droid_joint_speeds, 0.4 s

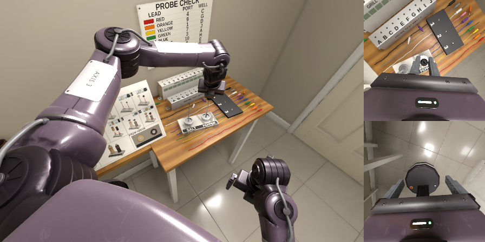R joints -2 1 -29 117 0 -114 30, 371 -57 90, 0 0 -100, 0 -100 0, 110. L joints 99 31 -112 71 -63 -11 -28, 684 251 183, 42 17 -89, 38 -93 0, 21. Torso joints 789. Base. Head 33 49. Camera 121 44 677, 54 36 -76, 55 -84 0

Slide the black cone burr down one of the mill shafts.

[0.00, 0.00, 0.00, 0.00, 0.00, 0.00, 0.00, 0.00, -0.06, -0.01, -0.01, -0.02, 0.06, -0.03, -0.01, 0.86, 0.000, 0.000, 0.000, 0.000, 0.00, 0.00]
